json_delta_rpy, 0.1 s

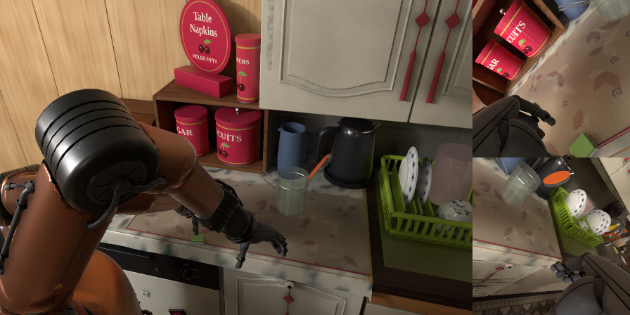R 445 -139 158, 0 0 -100, 100 0 0, 81, tips 13 -10 103, 18 89 104, 3 90 105, -11 90 102. L 411 124 62, 1 0 -100, -51 -86 -1, 30, tips 13 -10 104, 13 -68 105, 5 -37 63, -8 -33 56. Camera 133 -594 741, 42 74 -52, 87 -50 -1

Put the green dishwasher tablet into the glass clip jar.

{"left": {"position": {"x": -1.9, "y": -1.1, "z": -10.9}}}
